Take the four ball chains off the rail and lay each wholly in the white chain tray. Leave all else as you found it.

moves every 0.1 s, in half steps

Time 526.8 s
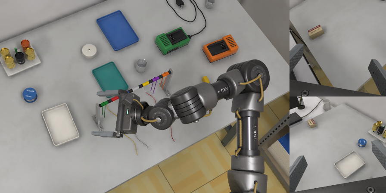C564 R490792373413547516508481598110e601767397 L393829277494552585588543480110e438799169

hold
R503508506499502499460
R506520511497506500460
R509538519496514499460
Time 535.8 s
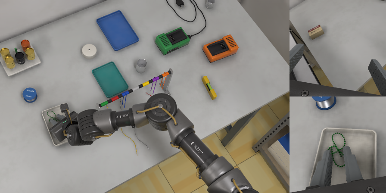C564 R451873400451569552573500569020e542803382 L393829277494552585588543480110e438799169

hold
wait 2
R505498494
R514494488501498501500
R523480478
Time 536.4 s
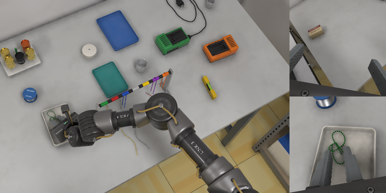C564 R452873399450569552572500569020e543803383 L393829277494552585588543480110e438799169

R533466470
R538448467e515464513
R545438471500500500500e518454516
R558438474501500501500
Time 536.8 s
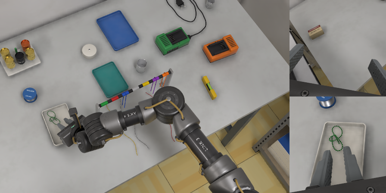C564 R460863393449568552572500570020e547796386 L393829277494552585588543480110e438799169

R575448479501500501500
R590462484503498503500e542438522
R599470489503498503500e543408515
R605474500503498503500e553404513
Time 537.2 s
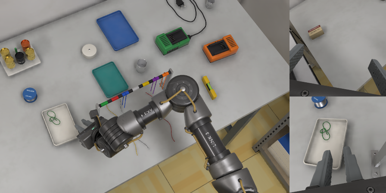C564 R475854389447566553571500570020e556783390 L393829277494552585588543480110e438799169

R604474513503498503500e567430518
R601472532503498503500
R599472546503498503500
R598470556503498503500
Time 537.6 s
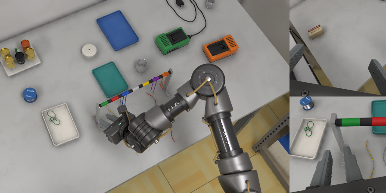C564 R499848394444563554570500572020e576773396 L393829277494552585588543480110e438799169

R593470558503498503500e661524527
R582472553504498504500e652528514
R570476545504498504500e630528502
R548482530e593520495
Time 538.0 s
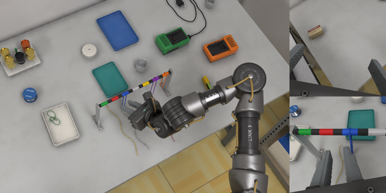C564 R517841405442560555569500573020e608778399 L394829277494552585588543480110e438799169

R531488520e563512493
R513494509e532504494
hold
hold
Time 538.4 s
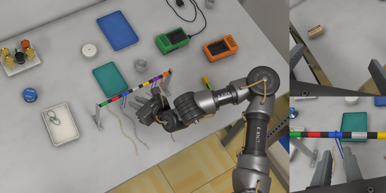C564 R521840408441560555568500573020e616780398 L393829277494552585588543480110e438799169

hold
R496506504
R491512510
R481522518
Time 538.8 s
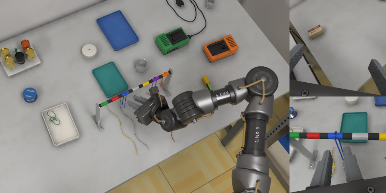C564 R520842409442560555569500573020e615781398 L393829277494552585588543480110e438799169

R474528523
R474528523501500501500
R478524521
R486514512
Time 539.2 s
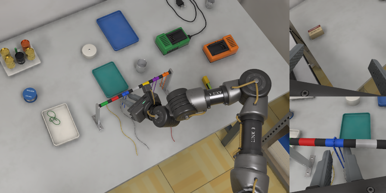C564 R515848414442559555569500573020e613788399 L393829277494552585588543480110e438799169

hold
R500500500
R503500500500500500480
hold
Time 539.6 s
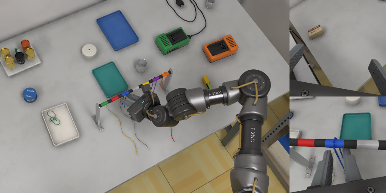C564 R515848414441559555569500573010e613789400 L393829277494552585588543480110e438799169

hold
hold
hold
hold
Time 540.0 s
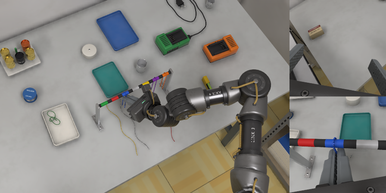C564 R515848414441559555569500573001e613789400 L393829277494552585588543480110e438799169

R504498496
R509494490
R518488484
R522482479
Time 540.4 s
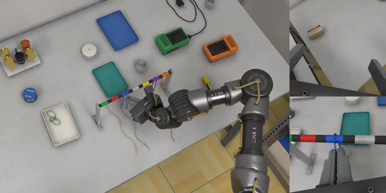C564 R517846412441559555569500573001e614788399 L393829277494552585588543480110e438799169

R522466482
R514446491e501440493
R500428503e495430490
R487418515e489430488
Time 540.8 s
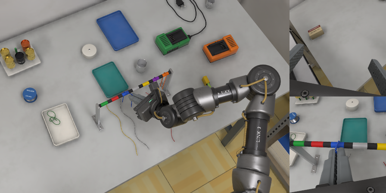C564 R519833410441559555568500573001e615777398 L393829277494552585588543480110e438799169

R476424530
R467438540500502500500
R457454539
R446464532500502500500
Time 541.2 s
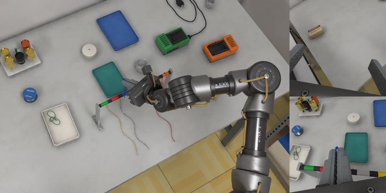C564 R511821418442560556569500572001e611768396 L394829277494552585588543480110e438799169

R438476514
R432488495501502501500
R426504474e412486496
R421518459500502500500
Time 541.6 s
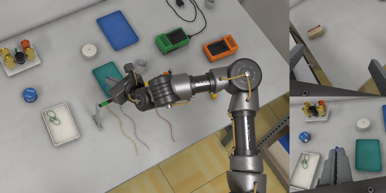C564 R496820416443559556570500571001e596765396 L393829277494552585588543480110e438799169

R419526446500502500500
R416532438
R418532436501502501500
R419532437
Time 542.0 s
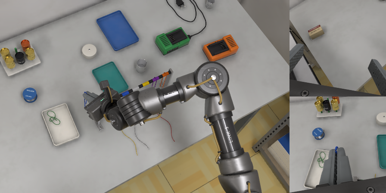C564 R478827403443559557571500570001e572766393 L393829277494552585588543480110e438799169

R423530441500502500500e396506460
R431526448500502500500
R446520459
R460516467500502500500
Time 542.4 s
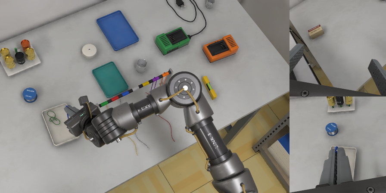C564 R464832393444559558572500569001e552768385 L393829277494552585588543480110e438799169

R473510479
R485506487
R494502495
hold
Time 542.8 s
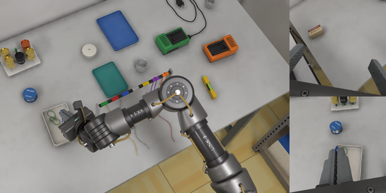C564 R461833390444559558572500569001e547769382 L393829277494552585588543480110e438799169

hold
hold
hold
R500506503
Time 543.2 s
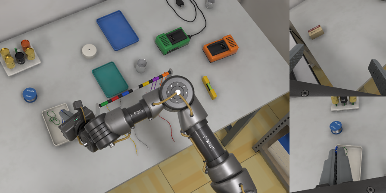C564 R461833390444559558572500569001e547769382 L393829277494552585588543480110e438799169

R496512507
R494524513499500499500
R491534519497500497500
R491544522497500497500
